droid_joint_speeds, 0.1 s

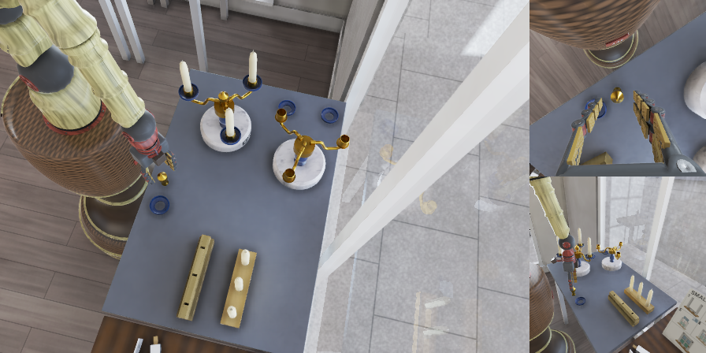R joints 10 -3 38 130 0 14 10, 323 -48 92, 0 0 -100, 34 94 0, 64. Torso joints 247. Camera 762 -411 1247, -11 38 -92, 92 39 5

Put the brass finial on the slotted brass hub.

[0.02, 0.20, 0.26, -0.11, -0.04, -0.45, 0.01, 0.71, 0.000]
